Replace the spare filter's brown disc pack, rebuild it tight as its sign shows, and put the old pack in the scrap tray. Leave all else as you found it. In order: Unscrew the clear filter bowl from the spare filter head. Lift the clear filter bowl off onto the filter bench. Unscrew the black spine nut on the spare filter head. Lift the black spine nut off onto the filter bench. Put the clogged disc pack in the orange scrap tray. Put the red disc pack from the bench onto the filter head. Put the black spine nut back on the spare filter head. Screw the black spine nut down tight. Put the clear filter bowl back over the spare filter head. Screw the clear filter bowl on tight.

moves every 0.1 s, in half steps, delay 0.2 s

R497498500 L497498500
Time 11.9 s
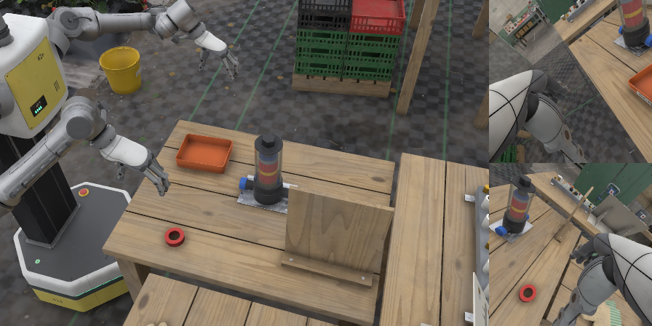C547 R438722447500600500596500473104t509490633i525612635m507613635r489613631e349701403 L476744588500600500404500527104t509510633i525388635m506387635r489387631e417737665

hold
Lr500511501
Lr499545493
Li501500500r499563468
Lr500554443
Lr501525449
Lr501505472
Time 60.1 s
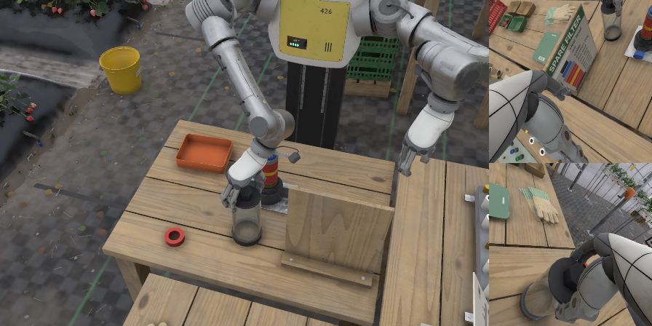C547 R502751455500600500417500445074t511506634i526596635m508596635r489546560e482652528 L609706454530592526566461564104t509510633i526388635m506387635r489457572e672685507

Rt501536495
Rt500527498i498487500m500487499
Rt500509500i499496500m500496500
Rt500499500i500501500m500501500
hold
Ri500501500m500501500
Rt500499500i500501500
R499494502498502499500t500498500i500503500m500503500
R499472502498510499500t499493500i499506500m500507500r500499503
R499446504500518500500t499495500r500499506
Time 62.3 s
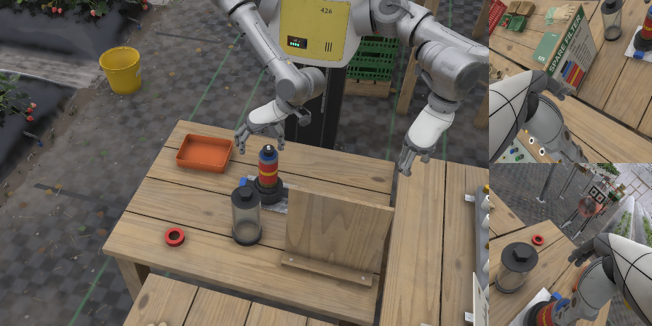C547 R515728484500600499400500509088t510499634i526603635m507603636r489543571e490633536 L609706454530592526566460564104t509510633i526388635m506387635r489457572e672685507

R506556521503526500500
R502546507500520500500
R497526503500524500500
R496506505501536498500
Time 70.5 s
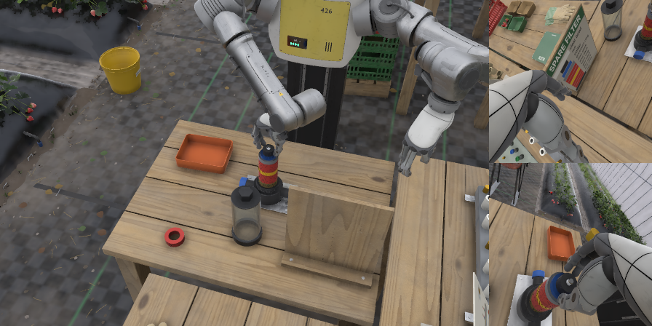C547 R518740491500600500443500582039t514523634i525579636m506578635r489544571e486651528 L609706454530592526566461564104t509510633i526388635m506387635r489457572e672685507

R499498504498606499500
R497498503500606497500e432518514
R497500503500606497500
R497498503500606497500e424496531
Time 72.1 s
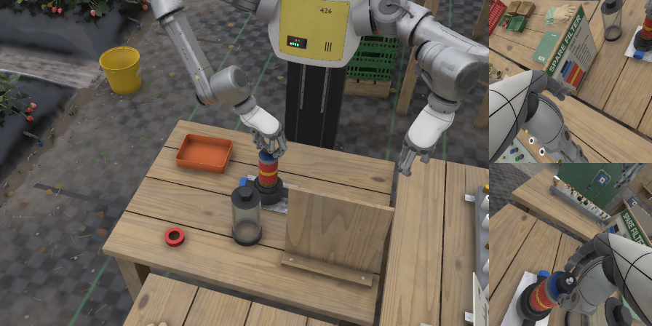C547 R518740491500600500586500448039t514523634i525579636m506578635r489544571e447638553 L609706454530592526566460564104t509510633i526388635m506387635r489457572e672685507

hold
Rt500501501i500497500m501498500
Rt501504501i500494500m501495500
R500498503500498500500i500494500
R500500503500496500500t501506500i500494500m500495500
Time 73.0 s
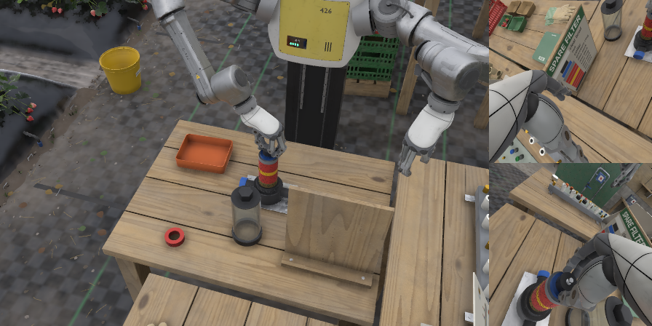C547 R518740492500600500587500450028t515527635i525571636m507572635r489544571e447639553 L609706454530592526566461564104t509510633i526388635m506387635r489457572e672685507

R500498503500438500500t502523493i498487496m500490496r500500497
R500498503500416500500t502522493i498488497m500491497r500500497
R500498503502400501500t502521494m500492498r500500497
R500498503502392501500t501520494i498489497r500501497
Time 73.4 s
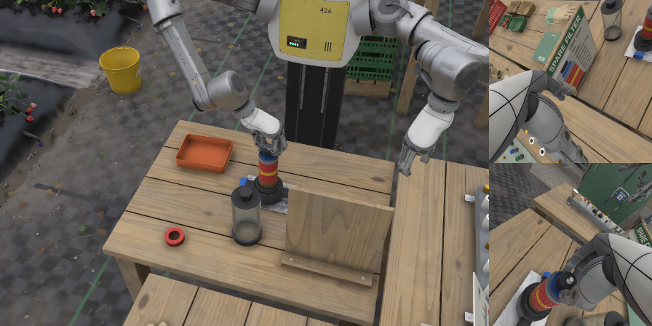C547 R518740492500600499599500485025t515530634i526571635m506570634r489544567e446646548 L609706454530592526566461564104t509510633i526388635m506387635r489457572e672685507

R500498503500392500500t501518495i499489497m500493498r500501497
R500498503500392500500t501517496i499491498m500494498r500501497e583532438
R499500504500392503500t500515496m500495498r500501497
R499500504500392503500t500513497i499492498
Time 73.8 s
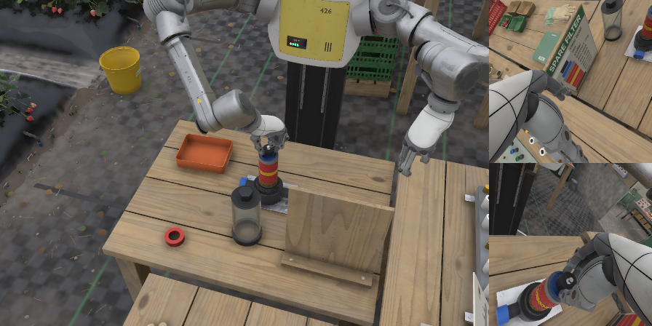C547 R518740491501600499579500561025t515530634i526571635m506570635r489545564e459654536 L609706454530592526566461564104t509510633i526388635m506387635r489457572e672685507

R499500504500390503500t500512497i499494498m500496498r500501498
R497500503500390503500t500511497m500497499r500501499
R497500503500392503500t500510497e582488481
R499498504499392504500t500512497
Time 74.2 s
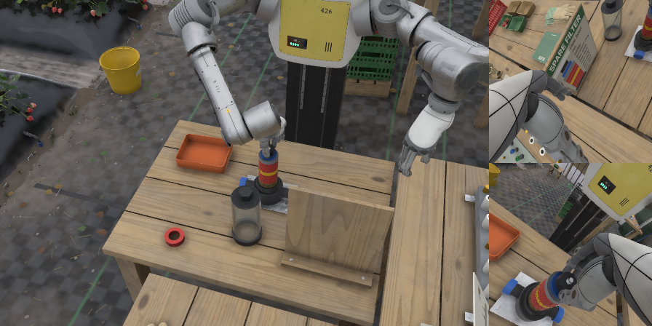C547 R518740491501600500508500600026t515529634i525571635m506571634r489546561e476656528 L609706454530592526566460564104t509510633i526388635m506387635r489457572e672685507

R499498504497392503500t500515496i499492498m500495498
R497500503499392502500t501519495i499490498m500494498
R497498503499392502500t501519495m500493498
R497498503499392502500t501520495e517456517
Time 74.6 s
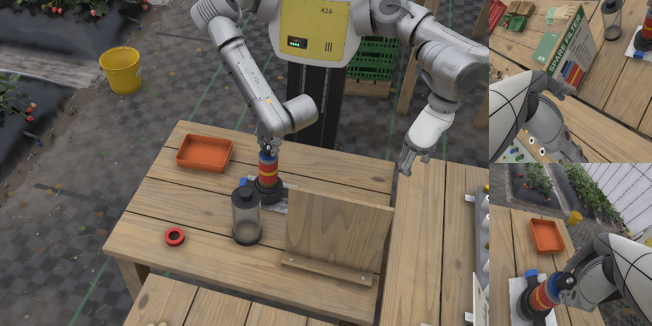C547 R518740492501600500432501573026t515529634i525571635m506570634r489546560e487649528 L609706454530592526566461564104t509510633i526388635m506387635r489457572e672685507

R496500502502392501500t500519495m500494498
R497500500502392501500t500517495i499492497m500495498
R497500500500392500500t500515496i499493498m500496498e474460526
R497498500498392499500t499513497i499494498m500497499
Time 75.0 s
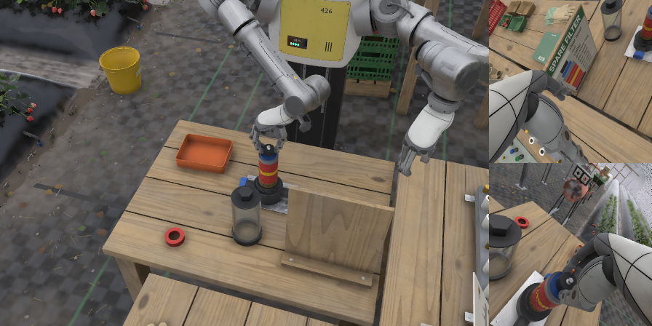C547 R518740492500600500400500499025t515529634i526570635m506570634r489546560e487639533 L609706454530592526566461564104t509510633i526388635m506387635r489457572e672685507

R499498502498394499500t500514497
R499500502500394500500t500516496i499493498m500496499
R499500502500392500500t500516496e421490537
R499500502498392499500t499515496
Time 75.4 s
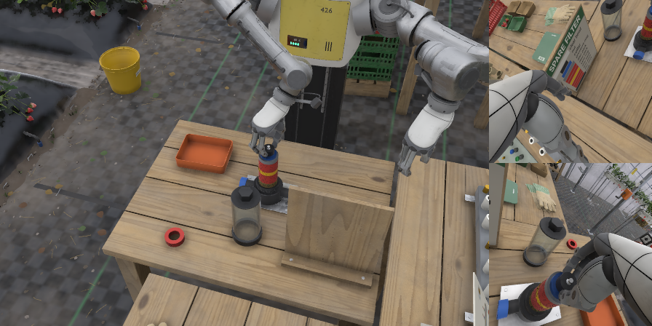C547 R518740492500600500433500426025t515529634i525570635m506570634r489546560e475632540 L609706454530592526566461564104t509510633i526388635m506387635r489457572e672685507

R499500502498396499500t499515496e416506540
R497500503500406500500t499515496
R497500503501420498500t499516496i499492498
R499498502500440497500t499516496i499491498m500495498
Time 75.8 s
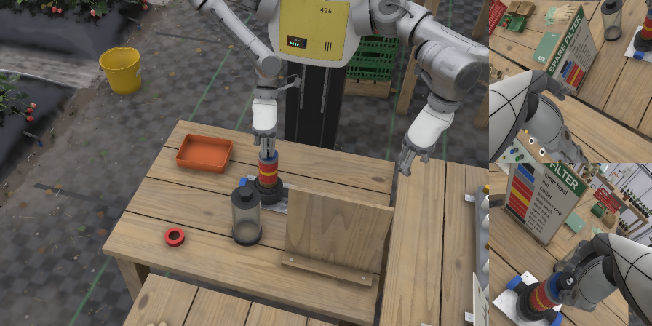C547 R518740492499600500508500400025t515529634i525571635m506570635r489546560e458631549 L609706454530592526566461564104t509510633i526388635m506387635r489457572e672686507

R499498502500460497500t499516496m500494498
R499498502500480497500t499516496
Rt498510498i499494499m501497499
R500498503500500500500t498511498
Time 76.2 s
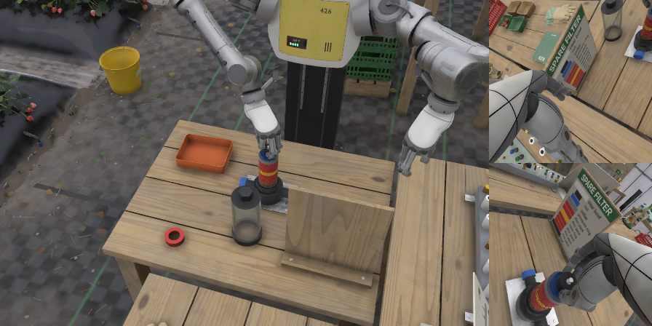C547 R518740492499600500547500412025t515529634i526571635m506570635r489546560e453632552 L609706454530592526566461564104t509510633i526388635m506387635r489457572e672686507

Rt498511497i499494498
Rt499507498i499496499m500498499
R497498503500504500500t500503500i500499500m500499500
R499498504500508500500t500500501i500501500m499500500
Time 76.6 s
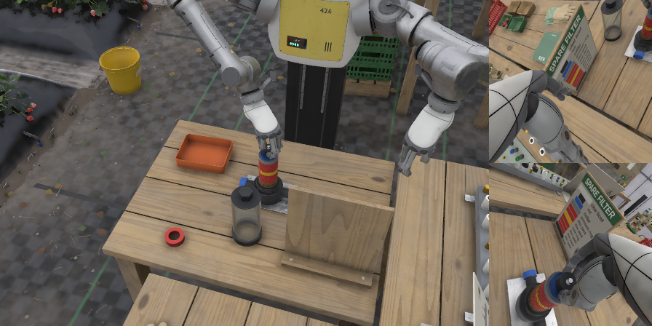C547 R518740491500600500548500412026t515528634i526570635m507570635r489546560e453632552 L609706454530592526566461564104t509510633i526388635m506387635r489457572e672686507

R499500504500516500500t500499500m500501500
R499500504500530500500i500501500
R499500504500554500500t500499499i500501500m500501500
R500498503500574500500t500497500i500503500m500503500
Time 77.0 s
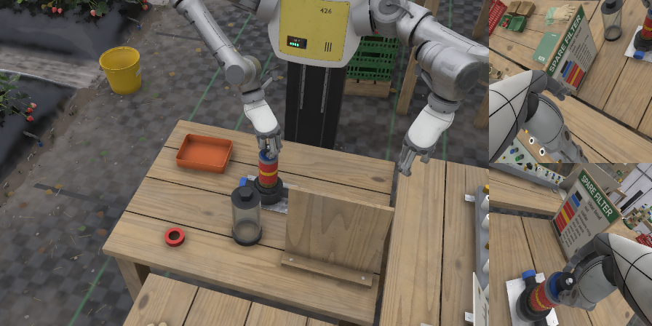C547 R518740492500600500539500408029t515527635i526572636m507572635r489546560e455631552 L609706454530592526566461564104t509510633i526388635m506387635r489457572e672686507

R499498502499592502500t499496500i500507500m500506500r500499503e561500462
R500500503499602502500m500506500r500498506
R500498503499606502500t500499500i500503500m500503500r500497507e592504453
R500498503500606503500r500498507
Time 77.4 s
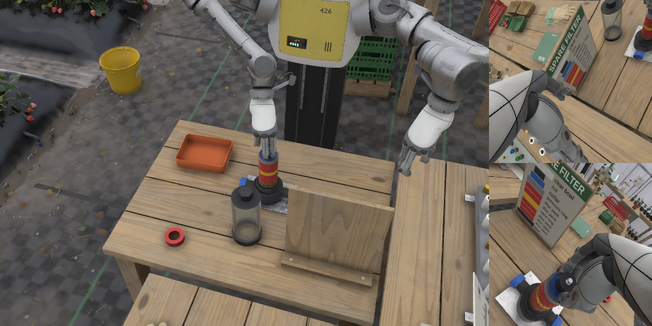C547 R518740492501600500480500402037t514524634i526577636m507577635r489546562e466631545 L609706454530592526566460564104t509510633i526388635m506387635r489457572e672686507

R499500504500606503500
R499500504502606501500r500500503e570530461
R497500503502606501500
R499500504502606501500
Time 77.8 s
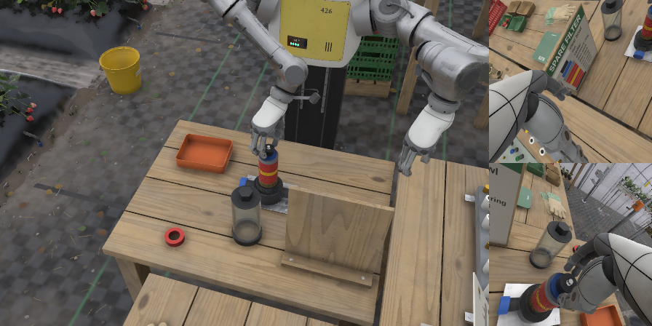C547 R518739491500600499416500446039t514523634i526579636m507578635r489543570e483635536 L609706454530592526566461564104t509510633i526388635m506387635r489457572e672685507

R499500504501606498500
R499500502501606498500
R499500502501606498500e507552475
R499500504501606498500
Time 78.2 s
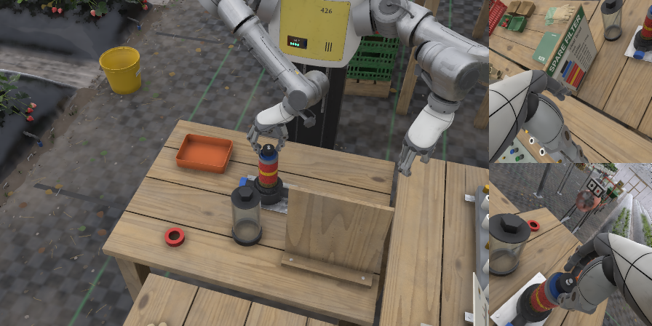C547 R518739491500600499403500524039t514523634i526579636m507578635r489543571e488644530 L609706454530592526566461564104t509510633i526388635m506387635r489457572e672685507

R499500504500606500500
R497500503500606500500
R497500503500606497500e454536496
R497500503500606497500
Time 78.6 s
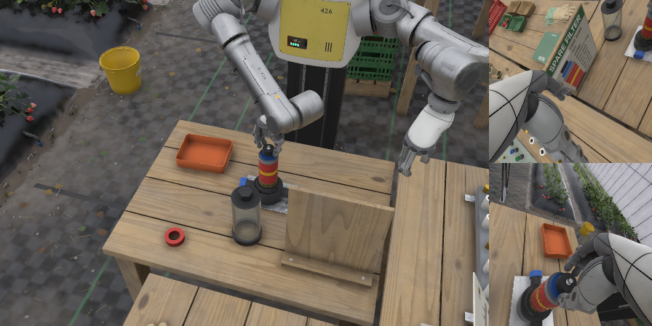C547 R518739492499600499451500587039t514523634i526579636m507578635r489543571e483653527 L609706454530592526566461564104t509510633i526388635m506387635r489457572e672685507

R499498502500606497500
R499500502498606496500e426508522
R497498503498606496500
R497498503500606497500
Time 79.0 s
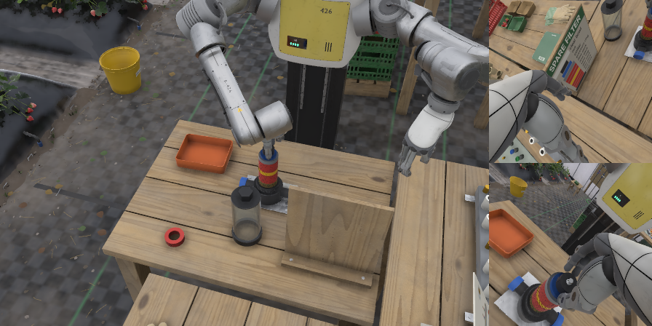C547 R518739491499600500529500596039t514523634i526579636m507578635r489543571e469656531 L609706454530592526566461564104t509510633i526388635m506387635r489457572e672685507

R497498503500606497500
R497498503497606497500e428474555
R499498502497608497500
R499498502497606497500
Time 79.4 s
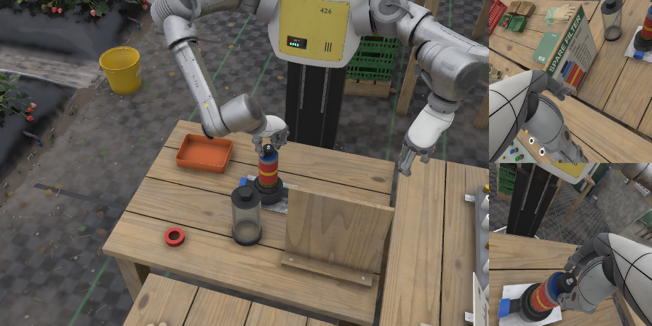C547 R518740492499600501589501545039t514523634i526579636m507578635r489543571e452651541 L609706454530592526566461564104t509510633i526388635m506387635r489457572e672686507

R497496503497594497500
R497496503497580497500
R499498502497562500500
R499498502497542500500
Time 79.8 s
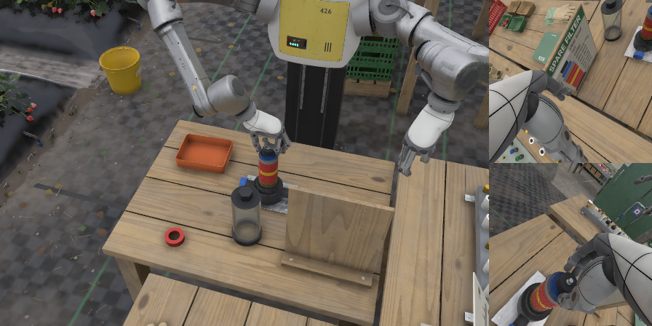C547 R518740492500600501596501473039t514523634i526579636m507578635r489543571e446642551 L609705454530592526566461564104t509510633i526388635m506387635r489457572e672686507

R497498503498522499500
hold
hold
hold
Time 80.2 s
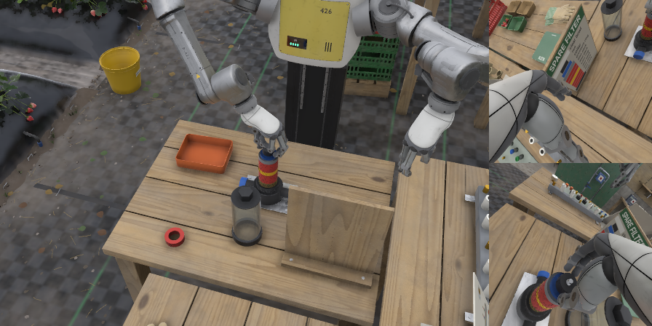C547 R518739492500600501585500448039t514523634i526579636m507578635r489543571e447638553 L609706454530592526566461564104t509510633i526388635m506387635r489457572e672686507

Rt500503500i500497500m500499500
R500500503499498502500t501506500i500494500m500495500
Ri500494500
R499498502500496500500t501505500i500494500m500495500
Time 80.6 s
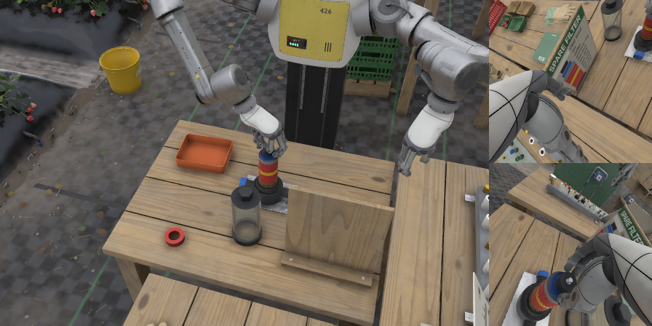C547 R518739492500600500585500448037t514525634i526577636m507578635r489543571e447638553 L609706454530592526566461564104t509510633i526388635m506387635r489457572e672686507

R499498502498490499500t500501499i500498499m499500500
R499498502498480499500t501511497i499494498m500497498r500500499
R499498502500460500500t502520494i498491497m500493497r500500497
R499498502500440500500t503528491i498487496m500489496
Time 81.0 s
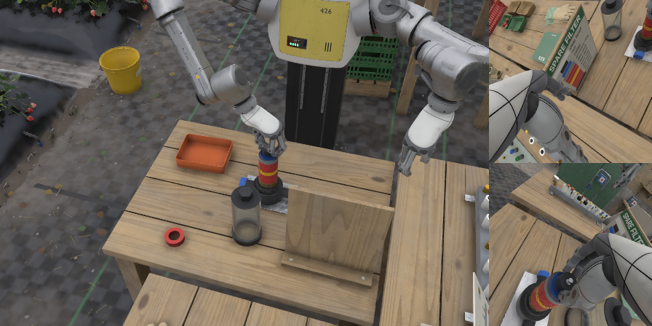C547 R518740492500600499588500453029t515528634i526572635m506573635r489543571e446640553 L609706454530592526566461564104t509510633i526388635m506387635r489457572e672686507

R500498500500416500500t503530490i498485496m499488496r500500497
R500498500500398500500t503530490r500500497
R502498501502392501500t502528490r500500497e556542437
R502498501502390501500t502525491i498487496m500490496r500501497
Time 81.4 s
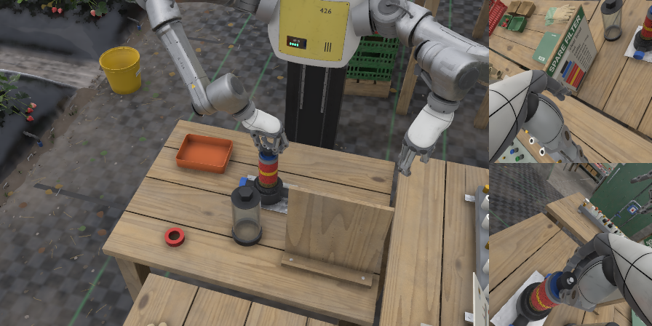C547 R518740492500600499600500504025t515531634i526571635m506572634r489543567e447650546 L609705454530592526566461564104t509510633i526388635m506387635r489457572e672686507

R502498501502390501500t501521493i498489497m500491497r500501497
R500498503499392502500t501518495i499491498m500493498r500501497
R500498503499390502500t501516495r500501497e595516453
R500498503500390503500t500515496i499492498m500494498
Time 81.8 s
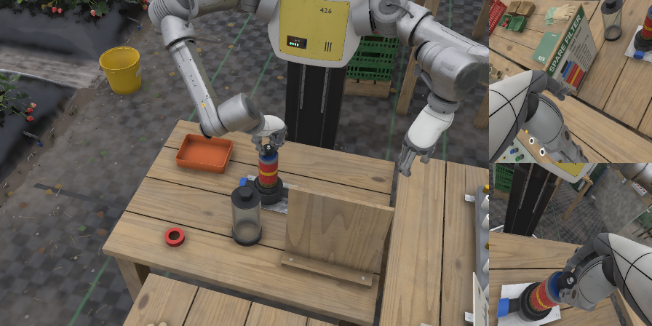C547 R518740491501600499565500576025t515531634i525571635m506572634r489544563e462656534 L609706454530592526566460564104t509510633i526388635m506387635r489457572e672685507

R502498504500390503500t500513496m500495498r500501499
R499500504500390503500t500512497i499493498r500502499
R499498504500390503500t500512497e570478490
R499498504499390504500t500515496
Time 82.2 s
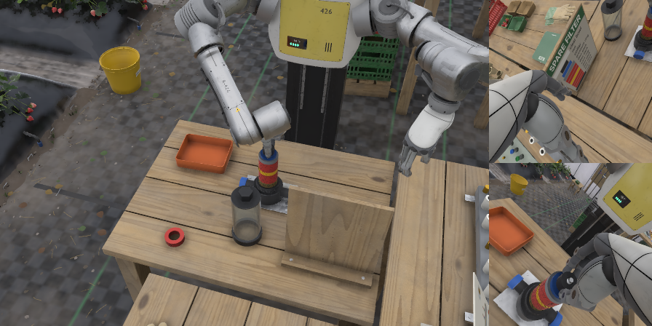C547 R518740491501600499488501599025t515530634i526571635m506572634r489545561e479655528 L609706454530592526566461564104t509510633i526388635m506387635r489457572e672686507

R499498504497392503500t500517495i499492498m500494498
R497498503499392502500t501518495
R497498503500390503500t500518495e517456517
R497498503500390503500t500518495
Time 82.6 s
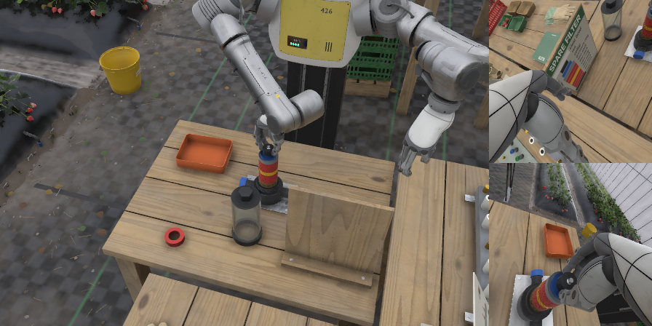C547 R518740491501600499419501558025t515530634i526570635m506571634r489547560e487647529 L609706454530592526566461564104t509510633i526388635m506387635r489457572e672685507

R497498503499392502500t500518495
R496500502500392500500t500518495e473460527
R496498502500392500500t500518495
R496498502500392500500t500518495
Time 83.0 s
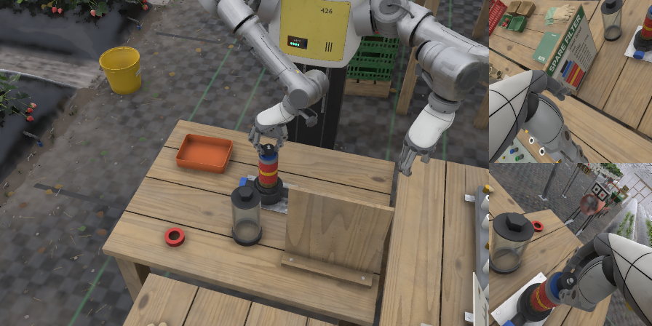C547 R519740491500600500402500479025t515530634i526570635m506571634r489547560e485637535 L609706454530592526566461564104t509510633i526388635m506387635r489457572e672685507

R496500502500392500500t500518495
R496500502500392500500t500517495e419490537
R496500502498392499500t500517496
R496500502498394499500t500517496e413506541
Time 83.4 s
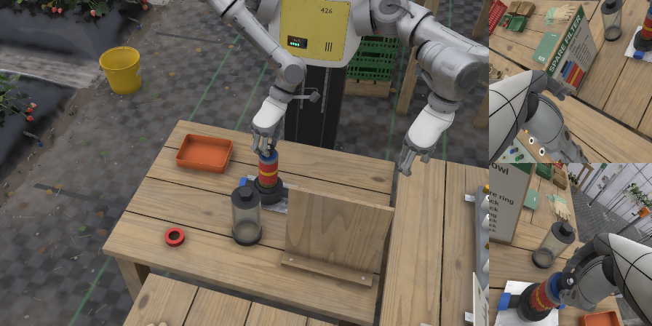C547 R519740492499600500450500413025t515529634i526570635m506571634r489547560e470632543 L609706454530592526566461564104t509510633i526388635m506387635r489457572e672686507

R496500502498406499500t500517496
R496500502501420498500t500517496i499493498
R496498502501440498500t500516496m500495499
R497498500500460497500t499515496
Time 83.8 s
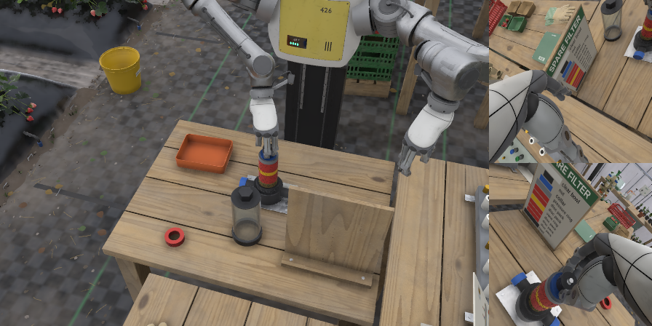C547 R518739492499600500523500403025t515530634i526570635m506572634r489547560e455632551 L609706454530592526566461564104t509510633i526388635m506387635r489457572e672685507

R498498499500480497500t499514496i498494498e493506502
R498498499500494497500t499513496m500495498
R497498500t499513497m500496499
R497498500t499514497
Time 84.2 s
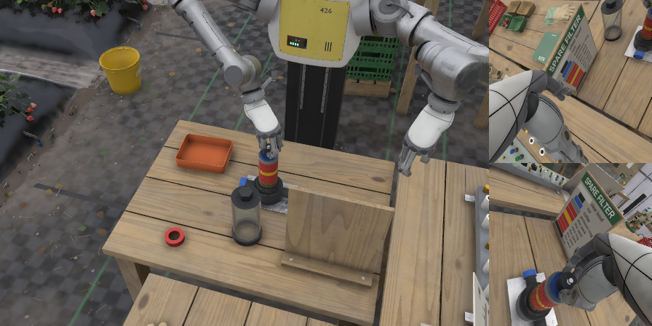C547 R518739492499600500548500412025t515529634i526570635m506571635r489547560e454632552 L609706454530592526566461564104t509510633i526388635m506387635r489457572e672686507

Rt500511497i499495499m500497499
R497498500500504497500t500504499i500498500m500499500
R497498500500510497500t500499500i500501500m500500499
R497498500500520500500m500501500
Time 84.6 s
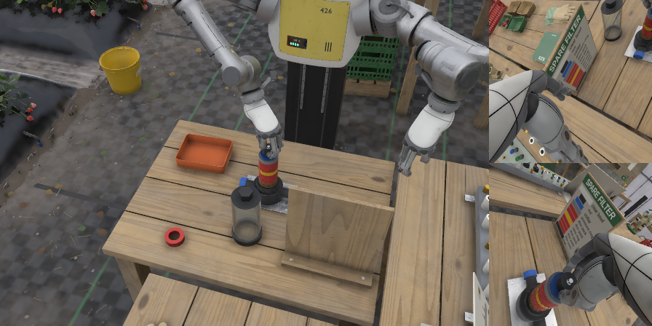C547 R518739492500600499548500412026t515529634i526571635m506572635r489547560e453632552 L609706454530592526566461564104t509510633i526388635m506387635r489457572e672686507

R499500502502532501500i500501500m500501500
R499500502500554500500t500499500i500501500m500501500
R497498503500576500500t500497500i500503500m500503500e541498474
R499496502498592499500t499496499i499506499m500505500r500499503
